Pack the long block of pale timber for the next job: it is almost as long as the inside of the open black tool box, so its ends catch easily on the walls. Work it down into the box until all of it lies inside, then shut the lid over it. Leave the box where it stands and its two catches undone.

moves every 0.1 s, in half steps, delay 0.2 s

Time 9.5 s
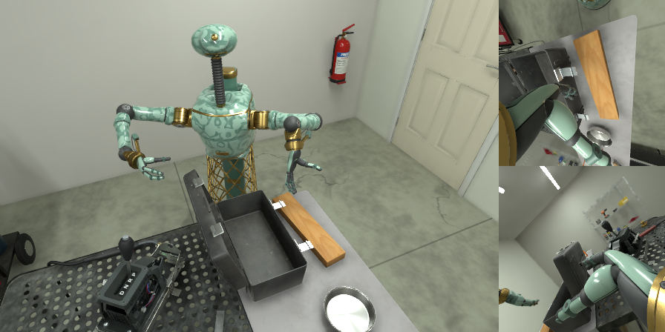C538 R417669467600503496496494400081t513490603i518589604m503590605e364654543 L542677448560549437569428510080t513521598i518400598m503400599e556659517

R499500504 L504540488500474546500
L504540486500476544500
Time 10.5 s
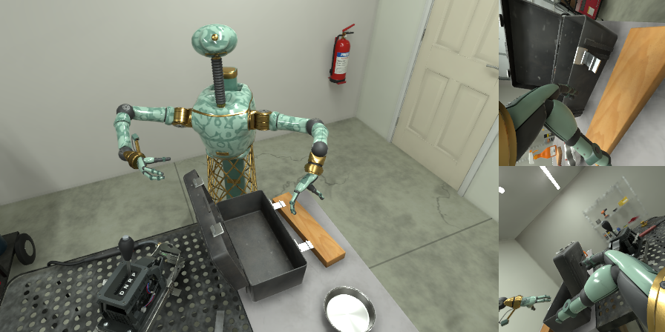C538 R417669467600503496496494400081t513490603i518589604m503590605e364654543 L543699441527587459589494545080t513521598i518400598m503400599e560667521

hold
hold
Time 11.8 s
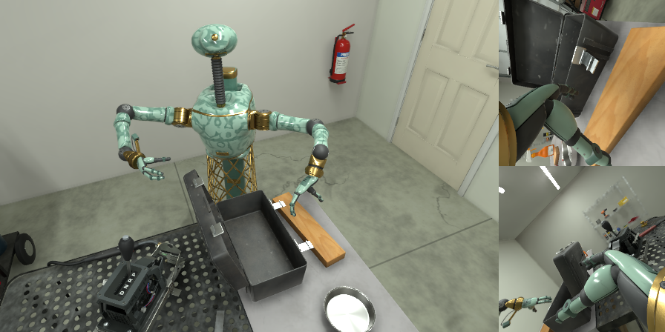C538 R417669467600503496496494400081t513490603i518589604m503590605e364654543 L542702442524588460589496546080t513521598i518400598m503400599e560668521

L497558508
L499550506
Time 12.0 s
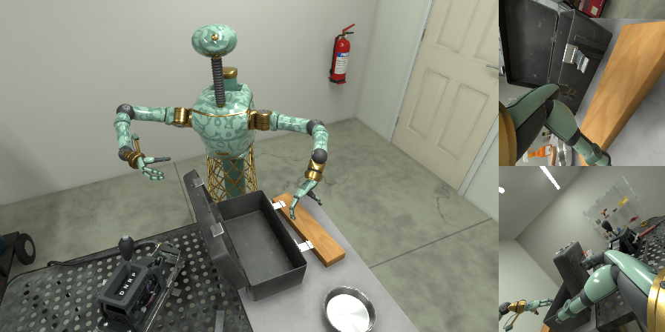C538 R417669467600503496496494400081t513490603i518589604m503590605e364654543 L543708442525588460588496547080t513521598i518400598m503400599e560669522

L499538504
L497528504
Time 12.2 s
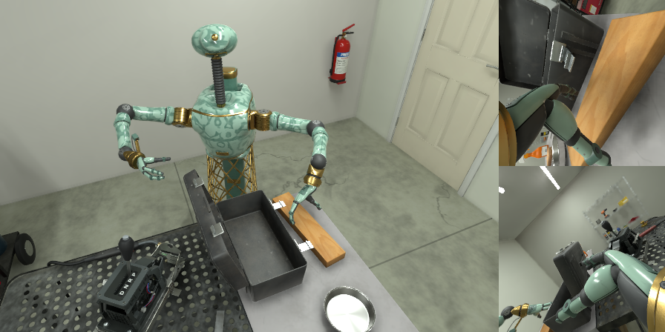C538 R417669467600503496496494400081t513490603i518589604m503590605e364654543 L542713443525588460588496547080t513521598i518400598m503400599e561670523

L498518502
L498508502
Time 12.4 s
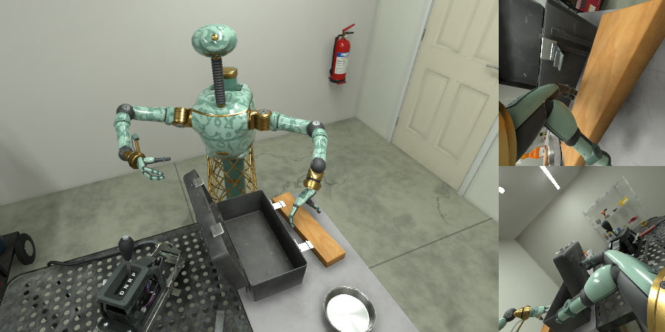C538 R417669467600503496496494400081t513490603i518589604m503590605e364654543 L542718443525588460588496547080t513521598i518400598m503400599e561671523

L499502504
Li500501500
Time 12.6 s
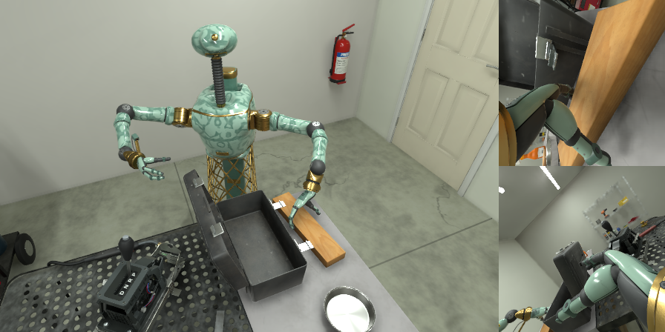C538 R417669467600503496496494400081t513490603i518589604m503590605e364654543 L542720443525588460588496547080t513521598i518400598m503400599e561672523

hold
hold
Lt500498502i500504503m500504503
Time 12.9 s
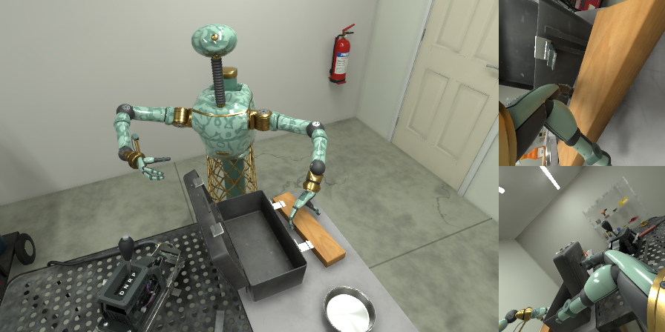C538 R417669467600503496496494400081t513490603i518589604m503590605e364654543 L542720443525588460588496547080t513521598i518401598m503400599e561672523

Lt500495503
Li500499499m500505503
Li500498498m500505503
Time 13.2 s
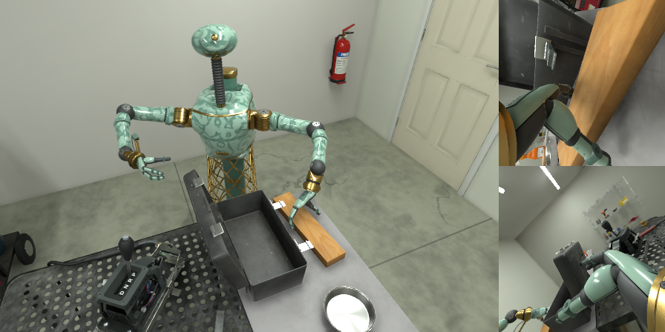C538 R417669467600503496496494400081t513490603i518589604m503590605e364654543 L542720443525588460588496547080t513521598i518401598m503400599e561672523

Lm500505503
Lm500505503
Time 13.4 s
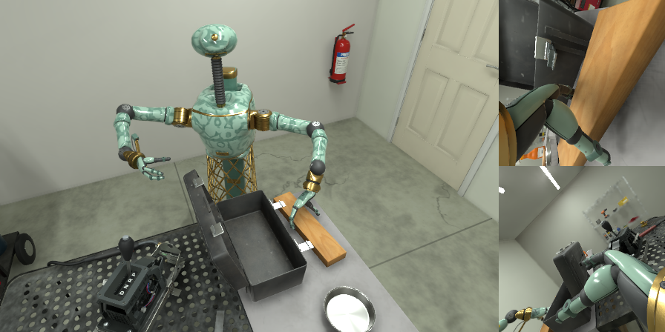C538 R417669467600503496496494400081t513490603i518589604m503590605e364654543 L542720443525588460588496547080t513518600i517403600m503404602e561672523

Lt500497502m500505502
Lt500494503m500501500
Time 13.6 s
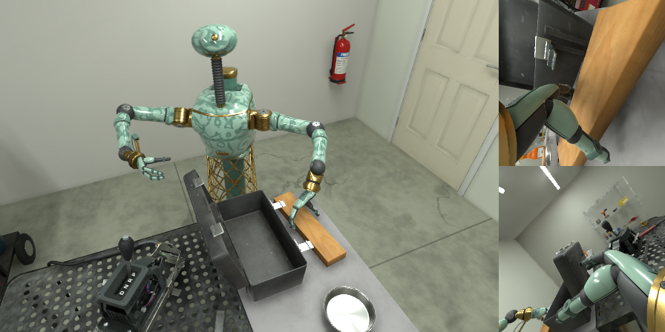C538 R417669467600503496496494400081t513490603i518589604m503590605e364654543 L542720443525588460588496547080t513516601i517401598m503407604e561672523

hold
Lt500493503
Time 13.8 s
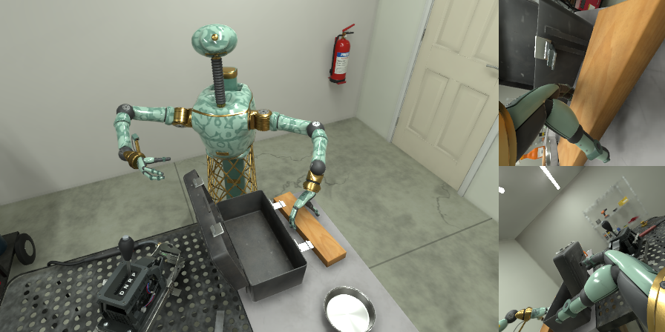C538 R417669467600503496496494400081t513490603i518589604m503590605e364654543 L542720443525588460588496547080t513516601i517400598m503409605e561672523

hold
hold
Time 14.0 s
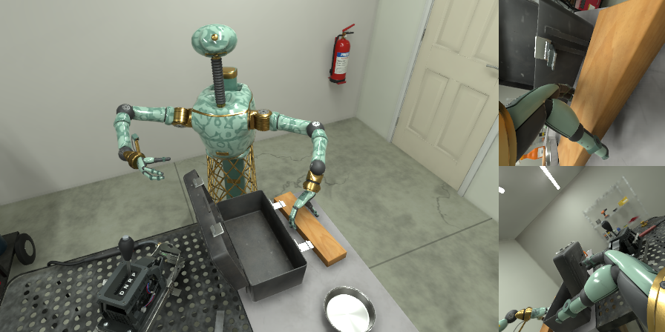C538 R417669467600503496496494400081t513490603i518589604m503590605e364654543 L542720443525588460588496547080t513512603i517400598m503409605e561672523

Lt500494501
Lt500501500
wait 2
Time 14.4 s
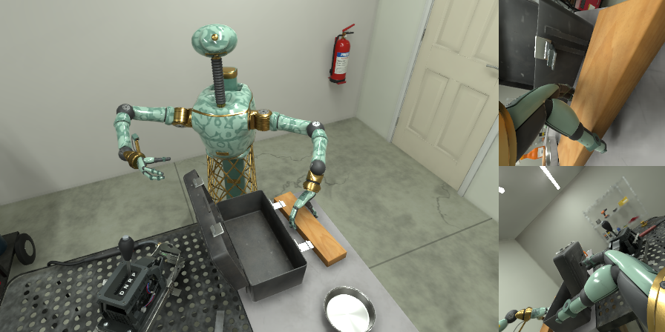C538 R417669467600503496496494400081t513490603i518589604m503590605e364654543 L542720443525588460588496547080t513505605i517400598m503409604e561672523

Lt500499500
hold
Lt500499500
Lt500501500
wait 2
Lt500499500
Lt500494500
Lt500499500
Lt500502500
Lt500505499
Lt500502500
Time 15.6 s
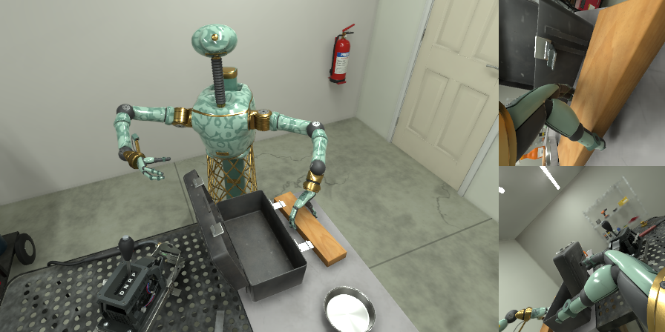C538 R417669467600503496496494400081t513490603i518589604m503590605e364654543 L542720443525588460588496547080t513504605i517400598m503409604e561672523

Lt500499500
Lt500496501
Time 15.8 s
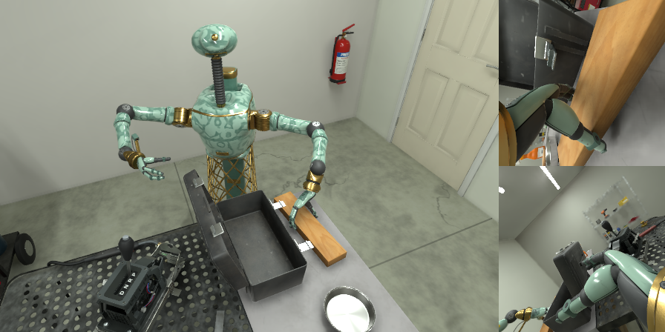C538 R417669467600503496496494400081t513490603i518589604m503590605e364654543 L542720443525588460588496547080t513507604i517400598m503409604e561672523

Lt500496500
Lt500501500
hold
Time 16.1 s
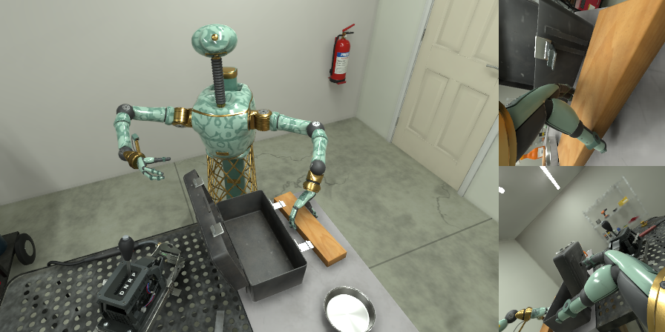C538 R417669467600503496496494400081t513490603i518589604m503590605e364654543 L542720443525588460588496547080t513506605i517400598m503409604e561672523

hold
Lt500499500
Lt500494500
Lt500498500
Lt500503500
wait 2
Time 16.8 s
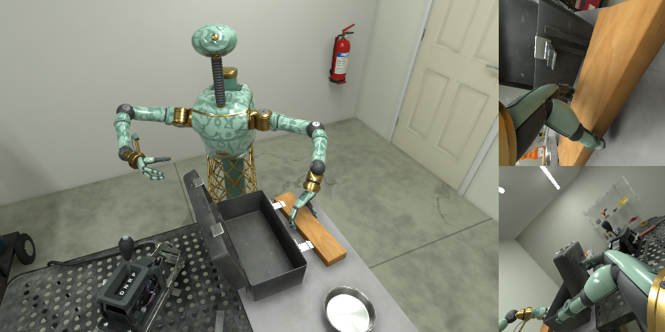C538 R417669467600503496496494400081t513490603i518589604m503590605e364654543 L542720443525588460588496547080t513506604i518400598m503409604e561672523

Lt500494500
hold
Lt500497500
Lt500495500
Lt500495500
hold
Lt499500500
Lt500485500i500508503m500506501
Lt501469497i500518506m500512502
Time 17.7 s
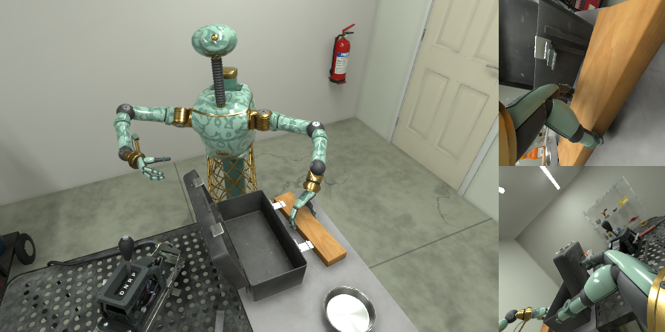C538 R417669467600503496496494400081t513490603i518589604m503590605e364654543 L543720443525588460588496547080t513498604i517400598m503409604e561672523

Lt503458491i500525506m500517501
Lm500519501
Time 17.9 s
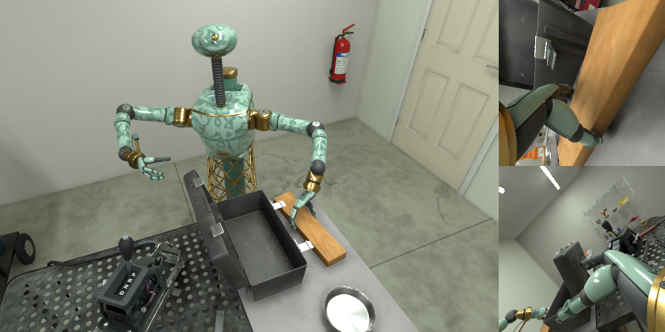C538 R417669467600503496496494400081t513490603i518589604m503590605e364654543 L543720443525588460588496547076t513496605i517404599m503409604e561672523

Lt503460490i500520505m500520502
L500498502
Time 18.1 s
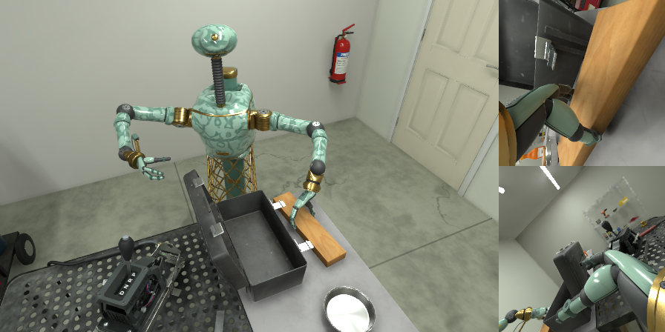C538 R417669467600503496496494400081t513490603i518589604m503590605e364654543 L542720443525588460588496547073t513494605i517408600m503409604e561672523

L500496502m500521501
L500496502
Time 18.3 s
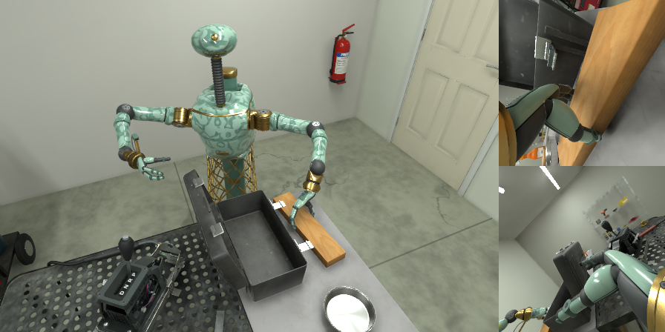C538 R417669467600503496496494400081t513490603i518589604m503590605e364654543 L542720443525588460588496547073t513494605i518408600m503409605e561672523

L500494502
L499492504
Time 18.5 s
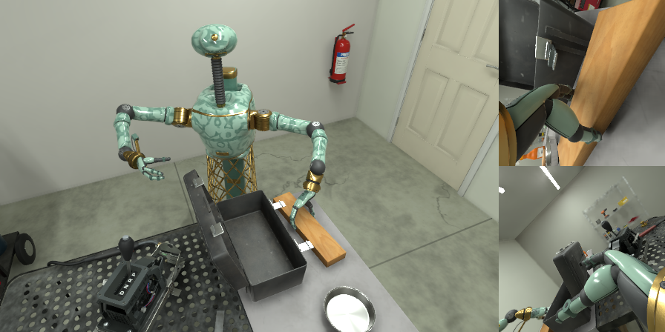C538 R417669467600503496496494400081t513490603i518589604m503590605e364654543 L542720443525588460588496547073t513494605i518408601m503409605e561672522

L503488504
L509482507i499518504m500518501
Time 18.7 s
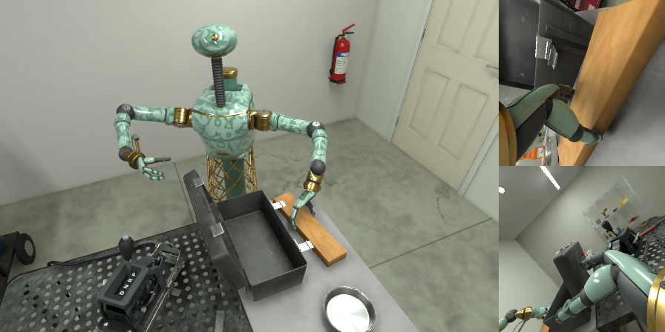C538 R417669467600503496496494400081t513490603i518589604m503590605e364654543 L543719443525588460588496547073t514495605i518409601m503410605e561672522

L517470510498502500500
L525454511
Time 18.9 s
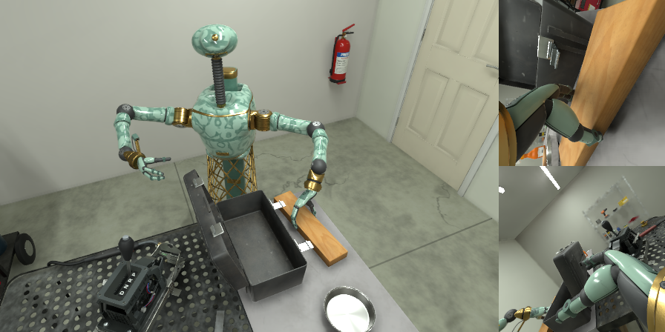C538 R417669467600503496496494400081t513490603i518589604m503590605e364654543 L544718443525588460588496547073t514495605i518409601m504410605e561671523

L527436510500502500500t500458489
L522420505500504500500
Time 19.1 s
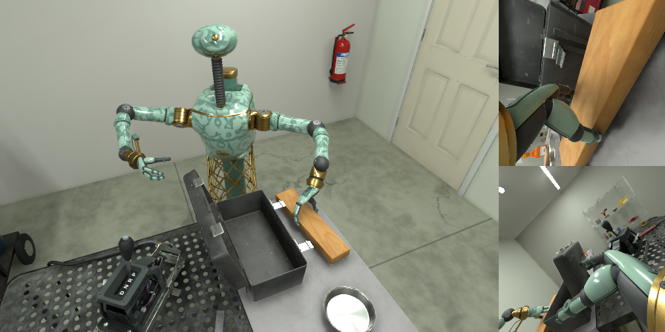C538 R417669467600503496496494400081t513490603i518589604m503590605e364654543 L546715444524588460589497546072t515495605i517409601m504410605e561671524

L502410498498504500500
L477410489498504500500
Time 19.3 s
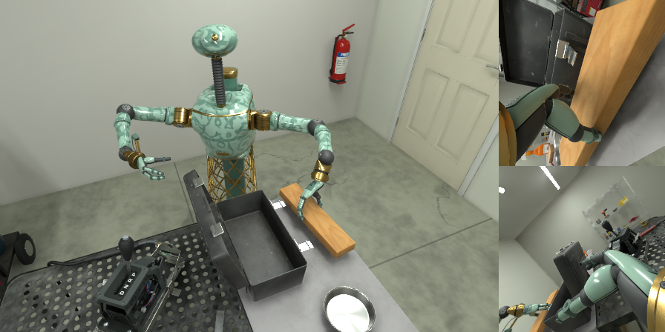C538 R417669467600503496496494400081t513490603i518589604m503590605e364654543 L549707445524588460589497545072t514495605i517408601m503410605e562670525

L451422477500504500500
L431438471500504500500e468480449
